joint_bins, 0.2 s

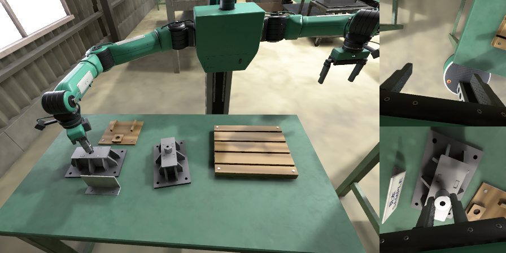R joints 82 66 -76 69 -96 94 -115, 620 -615 934, -1 -1 -100, -89 -46 1, 29. L joints 100 75 -82 121 -78 104 -133, 450 384 1049, -1 0 -100, 0 -100 0, 110. Torso joints 581. Base. Camera 1129 -200 1476, -73 -2 -68, 3 100 -6

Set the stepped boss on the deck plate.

127 128 128 128 128 127 128 1 128 128 128 128 128 128 128 255 128 128 128 128
